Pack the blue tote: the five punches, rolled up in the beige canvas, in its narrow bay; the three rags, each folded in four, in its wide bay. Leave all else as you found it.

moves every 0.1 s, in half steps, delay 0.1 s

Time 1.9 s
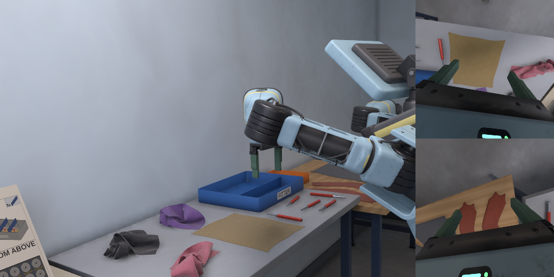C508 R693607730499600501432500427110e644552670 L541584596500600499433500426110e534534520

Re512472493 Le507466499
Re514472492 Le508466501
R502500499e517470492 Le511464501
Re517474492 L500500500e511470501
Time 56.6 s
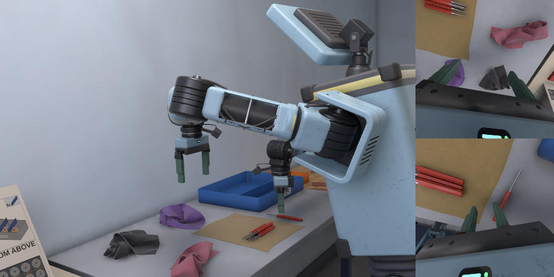C508 R558627637500600500515500599034e614556687 L484584591500600500441500420110e489518516

R520502525500538500500
R517504522500538500500
R515504519500536500500
R511504514500536500500
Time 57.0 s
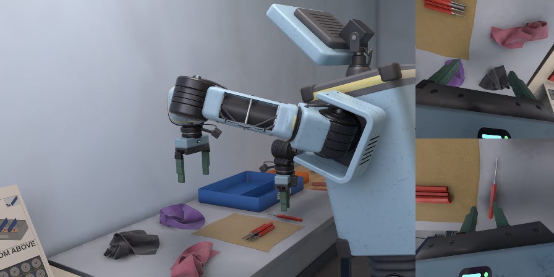C508 R563627643499600500542500591034e622557690 L484584591500600500441500420110e489518516

R507506509500534500500
R504510505502522499500
R502514503e499500498
R501522502
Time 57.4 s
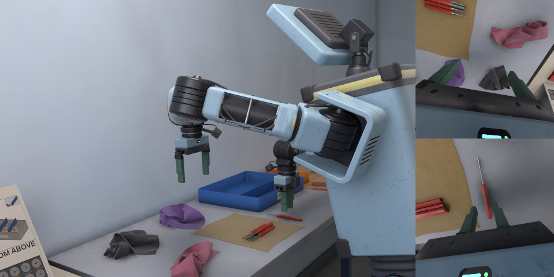C508 R565629645500600500562500579034e625559690 L484584591500600499441500420110e489518516

R501528502
R503534500
R500532500
R500520500
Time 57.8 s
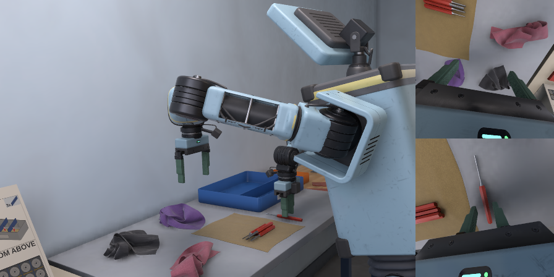C508 R565635645500600501562500578034e625561689 L484584591500600499441500420110e489518516

hold
hold
hold
R501500504498500501465
